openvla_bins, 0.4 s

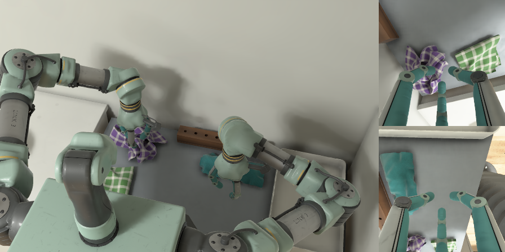R 115 174 1306, 0 65 76, -68 55 -48, 36, tips 0 -26 146, 23 13 147, -22 13 147. L -169 39 1412, -1 65 76, -5 76 -65, 31, tips 0 24 147, 21 -12 147, -21 -12 147. Camera 1205, 0 -65 -76

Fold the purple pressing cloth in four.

129 128 128 128 128 128 64 128 128 128 128 128 128 128 128 128 153 120 134 127 137 136 56 128 128 128 128 128 128 128 128 128
